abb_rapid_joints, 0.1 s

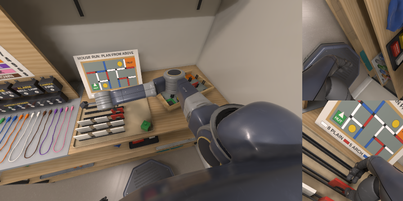R joints 8 76 -92 88 39 -90 94, 509 21 945, 0 0 -100, 98 -22 0, 16, tips 15 32 124, 24 62 125, 6 63 125, -9 40 66, -21 39 60. L joints 1 -24 61 66 54 -98 -1, 98 251 686, 6 -99 -14, -40 -15 90, 96, tips 15 12 123, 21 -106 124, 4 -106 125, -13 -107 122, -28 -104 102. Torso joints 612. Base. Head -25 52. Camera 100 -31 1466, 55 -26 -79, -42 -91 0
T_ROB_R: MoveAbsJ [7.6,76.1,-92.2,88.1,39.1,-90.2,94.3], vmax, fine, tool0;
T_ROB_R: g_MoveTo 15.6;
T_ROB_R: Set_thumb [15.4,31.7,124.1];
T_ROB_R: Set_index [23.9,62.1,125.1];
T_ROB_R: Set_middle [6.3,62.6,125.4];
T_ROB_R: Set_ring [-9.5,40.1,66.1];
T_ROB_R: Set_little [-21.2,39.3,59.6];
T_ROB_L: MoveAbsJ [1.4,-24.2,60.9,65.9,53.5,-97.7,-1.5], vmax, fine, tool0;
T_ROB_L: g_MoveTo 96.0;
T_ROB_L: Set_thumb [15.0,12.0,123.1];
T_ROB_L: Set_index [21.1,-105.7,124.2];
T_ROB_L: Set_middle [4.0,-106.2,125.3];
T_ROB_L: Set_ring [-12.6,-106.9,121.5];
T_ROB_L: Set_little [-28.2,-104.4,102.2];
Set_torso [612.2];
Set_base [0.0,0.0,0.0];
Set_head [-24.9,52.3];

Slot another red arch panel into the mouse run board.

T_ROB_R: MoveAbsJ [7.7,74.4,-93.3,87.3,37.5,-88.8,94.7], vmax, fine, tool0;
T_ROB_R: g_MoveTo 7.3;
T_ROB_R: Set_thumb [15.4,35.7,124.1];
T_ROB_R: Set_index [23.9,58.1,125.1];
T_ROB_R: Set_middle [6.3,57.6,125.4];
T_ROB_R: Set_ring [-9.5,40.1,66.2];
T_ROB_R: Set_little [-21.0,39.3,59.0];
Set_base [0.0,0.1,0.0];
